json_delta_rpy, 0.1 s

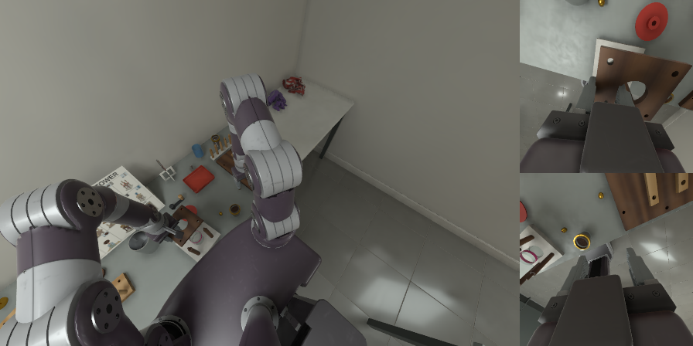R 310 -307 240, 0 1 -100, -24 -97 -1, 70. L 368 57 208, 0 0 -100, 16 -99 0, 37. Base. Head -48 58. Camera -11 -52 962, 36 -39 -85, -74 -67 0

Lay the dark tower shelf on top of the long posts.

{"left": {"position": {"x": -4.1, "y": 0.1, "z": -1.6}, "grip": 0.00}}
